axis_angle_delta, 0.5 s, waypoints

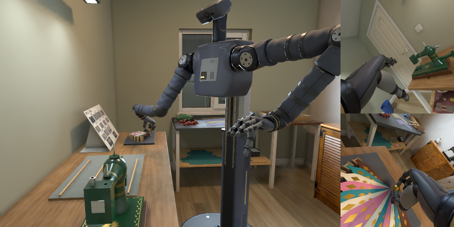R 123 -652 52, 0 0 -100, -100 3 0, 8, tips 19 31 106, 18 62 108, 7 45 63, -10 43 56, -22 41 51. L 338 380 252, 72 0 -70, -70 0 -72, 96, tips 15 12 123, 21 -106 124, 4 -106 125, -13 -107 122, -28 -104 102. Base. Camera 900 829 459, -54 -83 -16, -83 55 -1

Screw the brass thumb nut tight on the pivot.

right position: 0.3 0.0 0.0; rotation: 0.00 0.00 -1.00 53.7; gripper: 0.0; thumb: -0.1 1.2 -0.6; index: 0.3 -1.6 -1.0; middle: 0.0 0.0 0.1; ring: 0.0 0.0 0.0; little: 0.0 0.0 0.0
left position: 0.0 -0.1 0.0
base: 0.0 0.0 0.0
